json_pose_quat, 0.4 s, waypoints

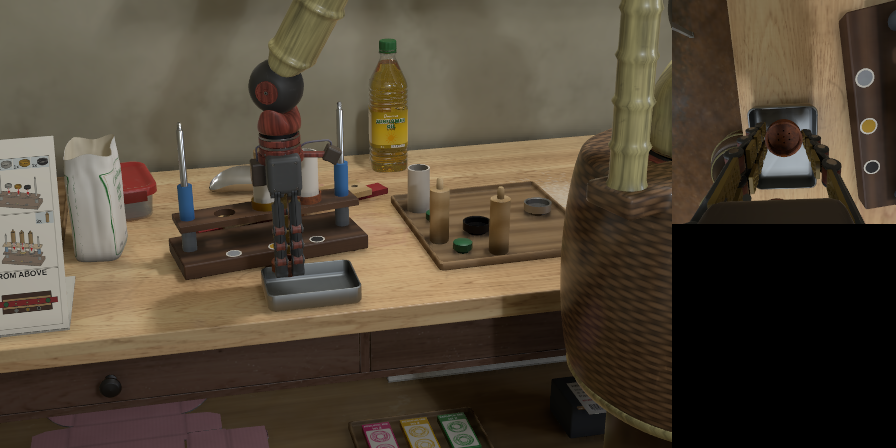R 469 425 70, -1 -1 -100, 96 -29 -1, 49. Camera -885 1020 742, 82 -42 -39, -46 -89 -3
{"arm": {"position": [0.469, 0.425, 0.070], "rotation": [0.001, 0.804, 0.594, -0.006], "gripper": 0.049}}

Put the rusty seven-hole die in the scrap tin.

{"arm": {"position": [0.468, 0.426, 0.047], "gripper": 0.039}}
